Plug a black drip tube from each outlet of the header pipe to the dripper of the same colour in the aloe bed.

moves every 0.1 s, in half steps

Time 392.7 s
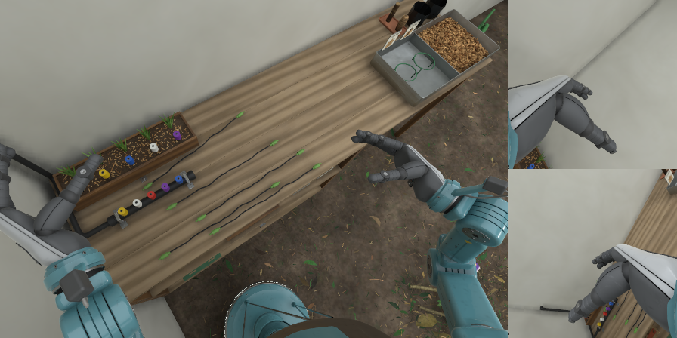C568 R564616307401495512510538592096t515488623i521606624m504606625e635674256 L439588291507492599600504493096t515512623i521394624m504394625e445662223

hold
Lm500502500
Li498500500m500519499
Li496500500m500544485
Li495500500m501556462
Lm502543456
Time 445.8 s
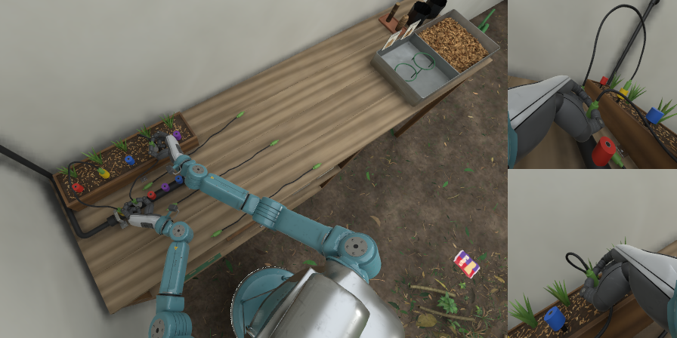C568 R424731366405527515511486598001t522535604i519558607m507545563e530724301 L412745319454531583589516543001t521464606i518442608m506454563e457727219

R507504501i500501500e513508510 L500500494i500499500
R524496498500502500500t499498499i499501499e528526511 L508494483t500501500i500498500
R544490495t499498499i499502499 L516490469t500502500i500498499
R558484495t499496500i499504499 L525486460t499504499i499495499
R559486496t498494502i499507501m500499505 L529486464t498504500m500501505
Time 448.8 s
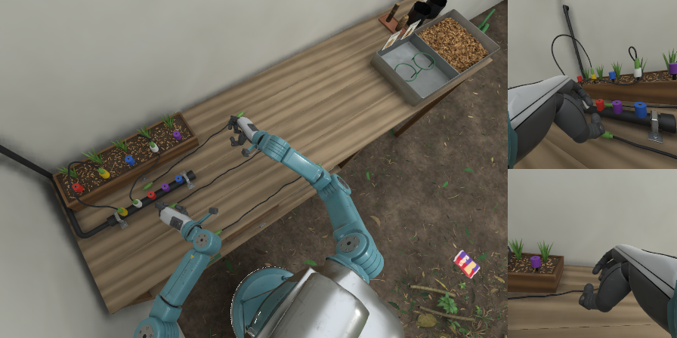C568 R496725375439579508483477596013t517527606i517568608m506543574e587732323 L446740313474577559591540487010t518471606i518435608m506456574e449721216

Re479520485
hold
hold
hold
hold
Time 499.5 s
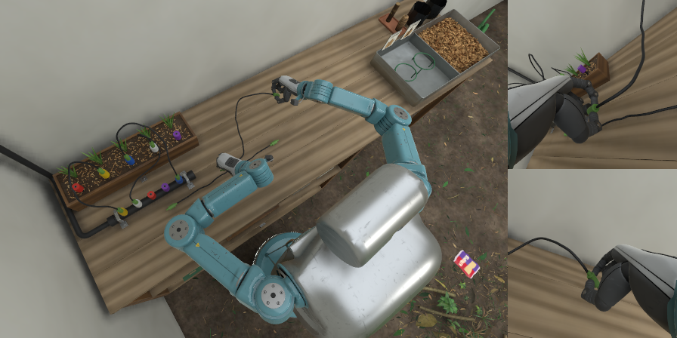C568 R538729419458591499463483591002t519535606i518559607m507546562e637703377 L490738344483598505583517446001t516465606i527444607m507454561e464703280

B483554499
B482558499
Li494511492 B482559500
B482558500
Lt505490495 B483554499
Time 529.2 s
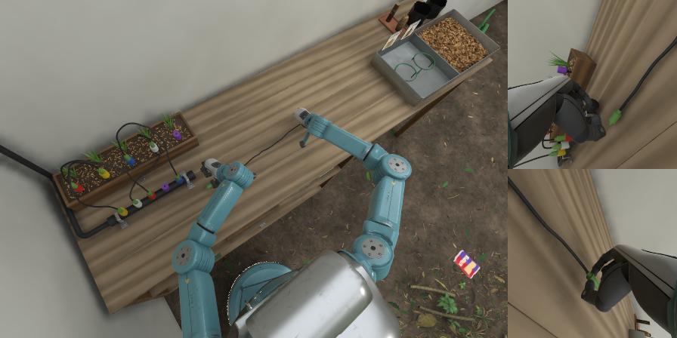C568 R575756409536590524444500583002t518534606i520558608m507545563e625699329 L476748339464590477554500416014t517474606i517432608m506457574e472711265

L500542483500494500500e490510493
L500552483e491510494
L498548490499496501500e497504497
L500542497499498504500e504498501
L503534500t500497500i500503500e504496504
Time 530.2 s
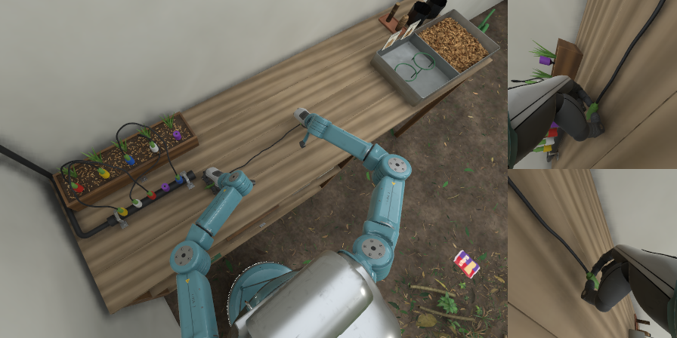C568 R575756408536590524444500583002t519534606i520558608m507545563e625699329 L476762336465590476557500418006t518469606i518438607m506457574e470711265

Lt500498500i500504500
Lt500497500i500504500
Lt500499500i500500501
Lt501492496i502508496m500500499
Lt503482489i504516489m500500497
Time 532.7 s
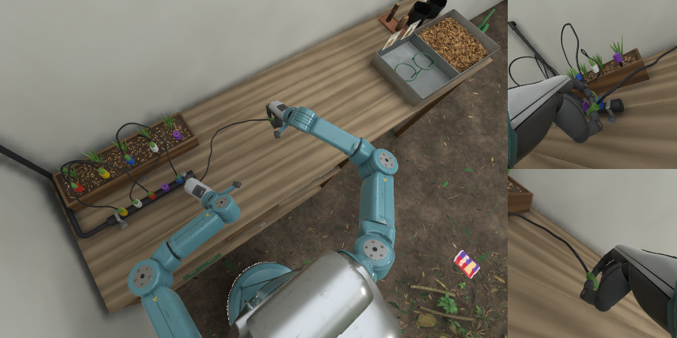C568 R534733396485599508461487591002t520533606i519557607m507545563e614698334 L465740330482592534587531462002t517466606i523443608m506455562e444708252

R403472476489512543500t500512494i503488492 L472492495538478490500e487524476
R405476477488512544500t500515492i503485490 L470492496538478490500e493532476
R405478477488512547500t500517491i504483489 L469490498538476490500
R403482476488512544500t501520489i505481486 L466492498538476490500t501488494i503512493m500500501
R403480479489512543500t501522487i505479484 L466492498538478492500
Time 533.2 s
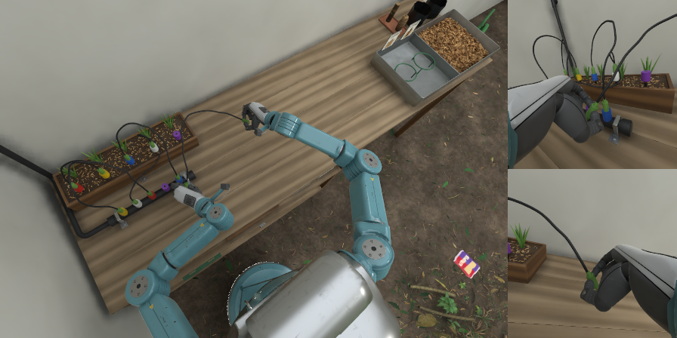C568 R507726389448585500477486596002t520534606i518557607m507545563e603704336 L456737330480577560595531493003t518466606i519442608m506455562e442716245

R401482482489512540500t502524485i506478482 L466492498539478491500t501489495i501511493
R399486480491510536500 L467492499538478490500
R398490482492510534500e428528491 L469496500538478490500
R398494485492510537500t501523486e423530484 L473496502538478490500
R398498485489512540500e418538476 L476496502538478490500e524540487
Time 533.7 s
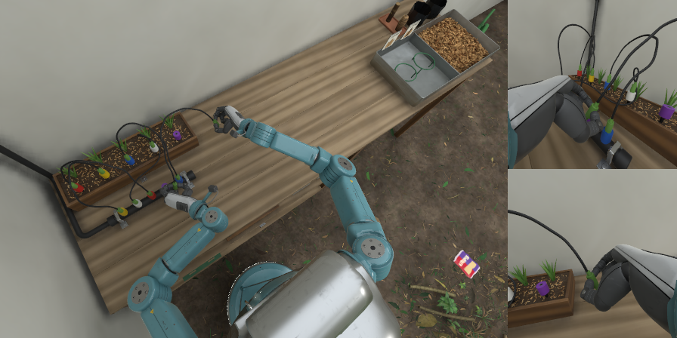C568 R479722384423563500491490599001t520534606i518557607m507545563e584712333 L448734330471554579596519521003t518466606i518442607m506455563e442722241

R399502486489512543500e415542467 L477498500538478490500e537554485
R408504489489512543500e416540460 L477502500535478492500t502488494i503512493e539552488
R419504491491512541500e423536456 L482500502532482492500e537540494
R438506492493510530500 L482500502525486494500t501489495i501511493e525528494
R452504492496506518500 L476500505515490496500t502489495e515516496
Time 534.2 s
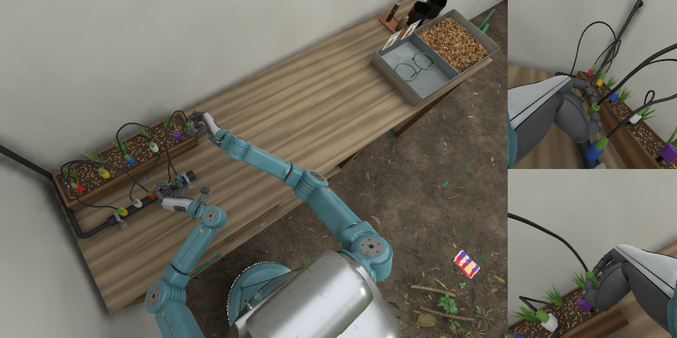C568 R455722381406533503503499600001t520534606i518557607m507545563e564721324 L441733331460532586591502541002t517466606i525443607m506455563e451733238

R456502494499504510500t500522487i505478483 L475506509507496498500i496511493
R457504495t500518490i505481486m500501498 L475516512i502511494
R459510494t499514493i504484489 L479526513
R467514493t499510496i503487492 L489528514
R480510495i503488492 L496518510500500500500
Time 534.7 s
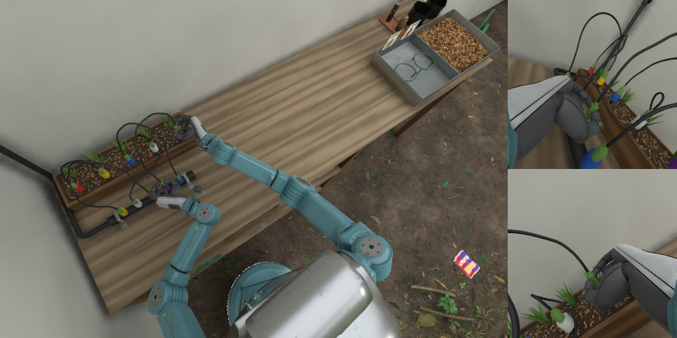C568 R444724379404529504505500600002t519534606i518557607m507545561e553720318 L436738334459530586590500543003t519466606i518442607m506455563e452734238

Rm500500501
L500502500
hold
hold
hold
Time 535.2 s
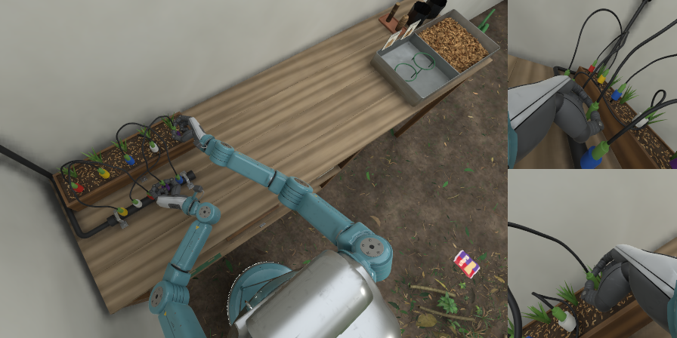C568 R444724379404529505505499600003t519533607i518557607m507546562e552719318 L436739334459529586590500543003t519466606i518442607m506455563e453734238

hold
R501502501507500496500 L500500500492500506500
R503506503514500491500 L500504497485500510500
R503512503511500491500 L500512497487500507500
R501514501 L500518500
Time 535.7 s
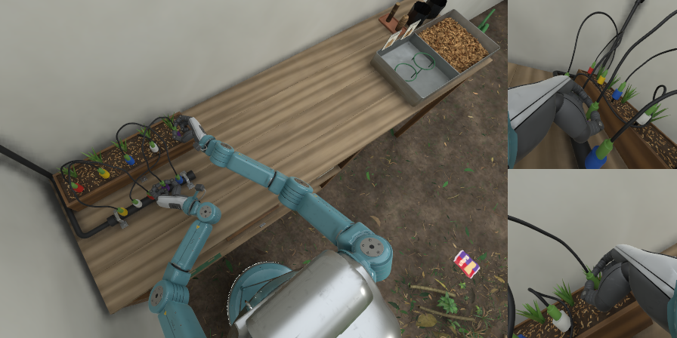C568 R444725379406533507505493600003t519533607i519557607m507546562e552720317 L436740334457534584590508543003t519466606i518442607m506455563e453734238

R500516500 L500518500
R500516500501500501500 L500516500
R499516501507500501500 L500516500499500504500
R499522501510500498500t499512494i503487491 L500520503496500510500t501488494i503512492
R499522501507500498500t499515492i503485489 L500518503t500486493i503514491e500498503
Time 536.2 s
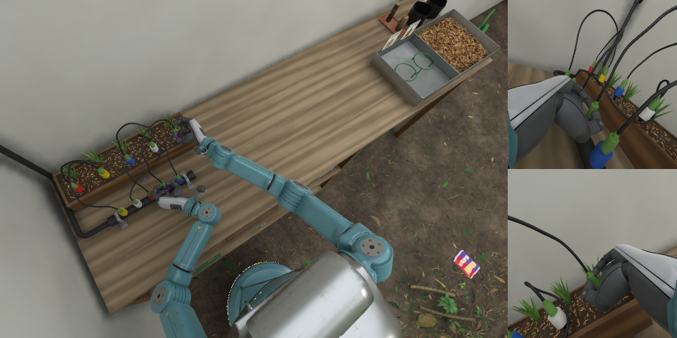C568 R444728379406532508504488599003t519533606i519557607m507546562e551721316 L435743334456533583590512543002t520466606i518442607m506455563e454735238

R500518503t500517491i504483488 Lt500483491i504516489
Rt500519489i504481486 Lt500481490i504518488
Rt500521488i504479484 L501514501497500500500t500479488i505520486
Rt501523486i505477482 Lt500477486i505522484
R500514503 Lt500483490i504518488
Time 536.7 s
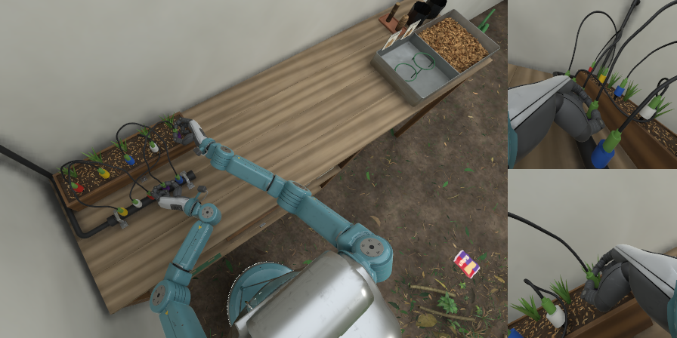C568 R444729379406532508504486599002t519534606i519557607m507546562e551722315 L435744334455533583589513543002t521465606i518442607m506455563e453734239

R501518504501502499500 L501504501t500494497i502507497
R501524504503502500500 L501500501t500501500i499500500
R501528504504500501500 L500498503t500502500i500499500
R501532504e497506494 L499496501501500499500t500502500i499498500
R503534506503502500500e499504496 L499490501511500497500t500502500i500498499
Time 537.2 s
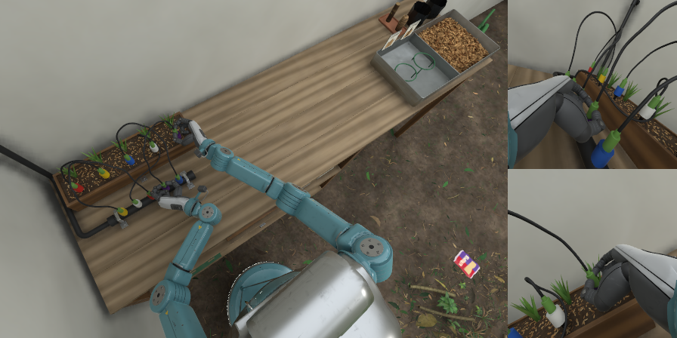C568 R443729379405530509504483598001t520535605i519557607m507546562e550722314 L436743333456534583590513543005t521467606i518440608m506455563e453734239

R503538506503502500500t501523485i505478484 L499484501523502494500t499505500i499495499m500501502
R503540506 L499482501527502493500t498505501i499494500m500501505
R503542506500502497500 L497482503524500493500t497497501i500502501m500502511
L499488504515500496500i500504501
L499498504508500500500
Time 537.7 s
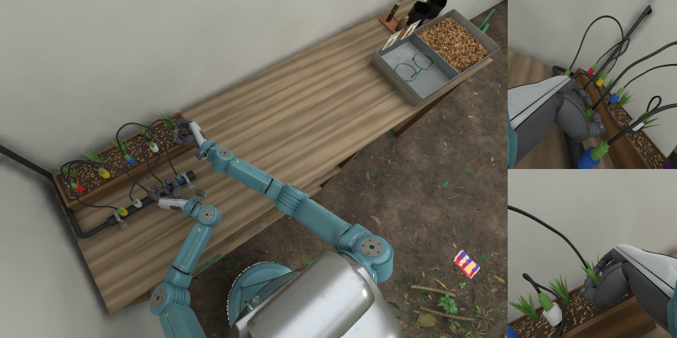C568 R443731379405529510504480598001t523536604i519558607m507546562e549722313 L436738334458519589590500543006t518468607i518438608m506457572e453735237

R504532504 Lt500496499i501505500
Li501505500
L497502503i501505500
Li500505500
Lt499498500i500505499
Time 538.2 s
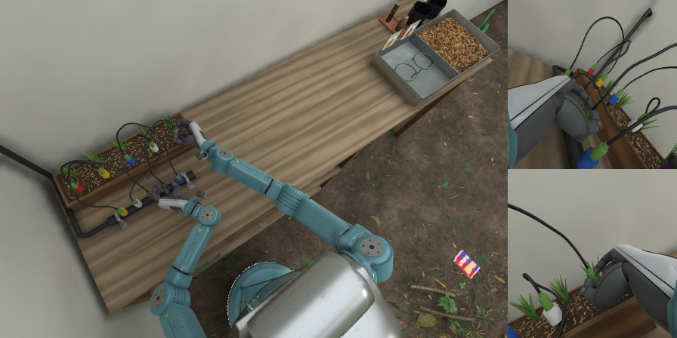C568 R443731379405529510504480598001t523536604i519558607m507546562e549723313 L436738333458517589590500543000t518464606i519444608m506457574e453736237

Li500503499
Lt500498499i501504498
Lt501489493i502512492m500500498
Lt503481488i505519486m500500497
Lt503478485i504521483m500500497
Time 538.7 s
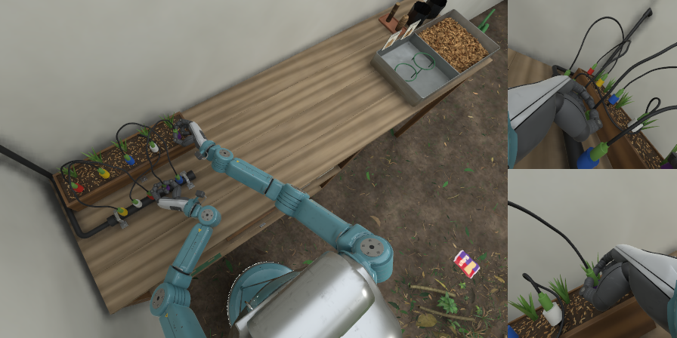C568 R443731379405529510504480598001t523536604i519558607m507546562e549723313 L436738333458517589590500543000t518462605i520447607m506457572e453736237

Lt502480487i503519485m500500497
Lt502484490i503516489m500500497
L496506504t501488493i502512492m500500497
L494508506t501489495i502511494m500500497
Lt501488493i502512492m500500497
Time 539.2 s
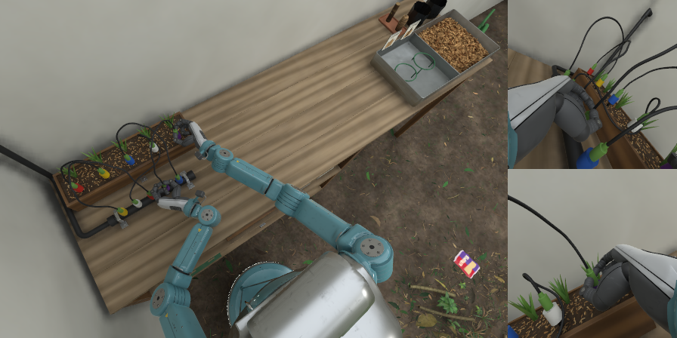C568 R443731379405529510504480598001t523536604i519558607m507546562e549723313 L436738334457517589590500543000t518462605i520448607m506457568e453735237

Lt502485491i503515490m500500497
Lt502482489i504517488m500500497
Lt502480487i504519486
R501528504 L496510504t503477484i505521482m500499498
R503518503494500500500 L496516504t504476483i506522481
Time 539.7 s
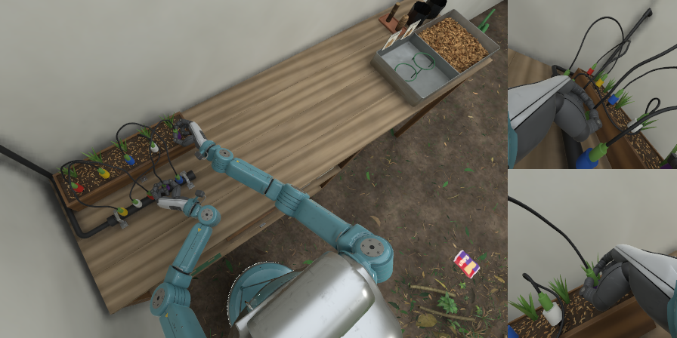C568 R443731379405529510504480598001t523536604i519558607m507546562e549723313 L436738334457517589590500543000t518462605i519448607m506456564e453735237

R501506501492500503500 L494524506
R500500500 L496532504500500497500t503478485i505521484m500499499
R500498500494500503500 L499536504i505521484
L501540501
L501544501t504477484i505521483
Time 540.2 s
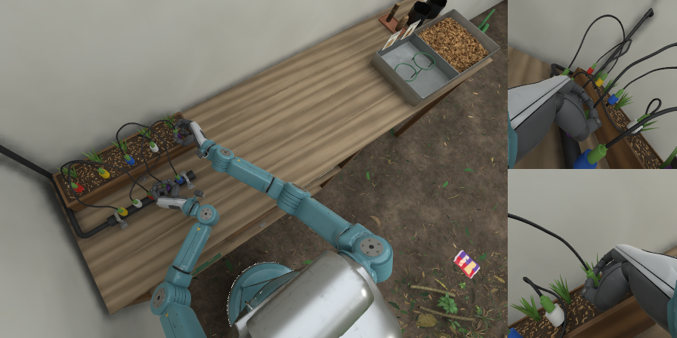C568 R444730379404528509504485599001t521536605i518558608m507546562e550723314 L435738335457515589590499543000t518461604i520450606m506455562e454736237

L500548500496502496500
L500552500
L501552499496500496500
hold
L497546500t503477485
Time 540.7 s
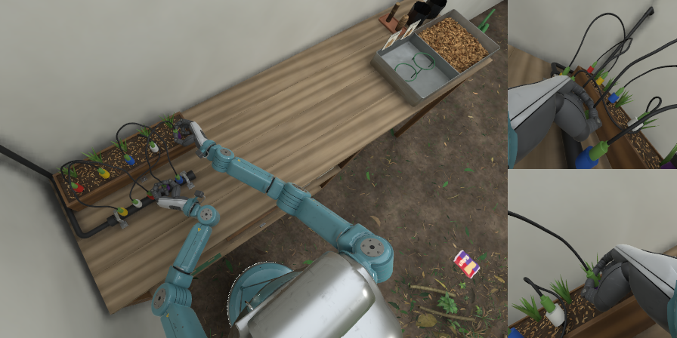C568 R444730379404527508504485599001t520536605i518558608m507546562e550723314 L435739335458515589591499543000t518461604i520450606m506455562e454736237

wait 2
L496540501
L496536501
L496532501
hold
L496536501
